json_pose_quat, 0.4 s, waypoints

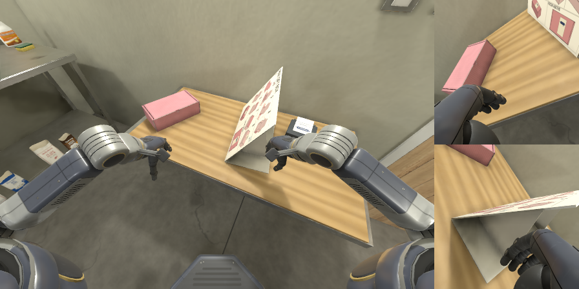R 428 -190 914, 1 0 -100, 98 17 1, 35, tips 15 22 124, 21 72 125, 4 72 125, -13 72 121, -28 75 109. L 427 188 913, 0 0 -100, -98 18 0, 96, tips 15 12 123, 21 -106 124, 4 -106 125, -13 -107 122, -28 -104 102. Base. Head 0 49. Camera 111 1 1366, 66 0 -75, 0 -100 0
{"right": {"position": [0.428, -0.190, 0.914], "rotation": [0.003, 0.643, 0.766, 0.001], "gripper": 0.035, "thumb": [0.015, 0.022, 0.124], "index": [0.021, 0.072, 0.125], "middle": [0.004, 0.072, 0.125], "ring": [-0.013, 0.072, 0.121], "little": [-0.028, 0.075, 0.109]}, "left": {"position": [0.427, 0.188, 0.913], "rotation": [0.000, -0.640, 0.769, 0.000], "gripper": 0.096, "thumb": [0.015, 0.012, 0.123], "index": [0.021, -0.106, 0.124], "middle": [0.004, -0.106, 0.125], "ring": [-0.013, -0.107, 0.122], "little": [-0.028, -0.104, 0.102]}, "base": [0.000, 0.000, 0.000], "head": [-0.001, 0.852]}

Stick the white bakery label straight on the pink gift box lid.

{"right": {"position": [0.428, -0.191, 0.914], "thumb": [0.015, 0.021, 0.125], "middle": [0.004, 0.072, 0.126]}, "left": {"position": [0.427, 0.187, 0.914]}, "base": [0.043, -0.112, 0.023]}
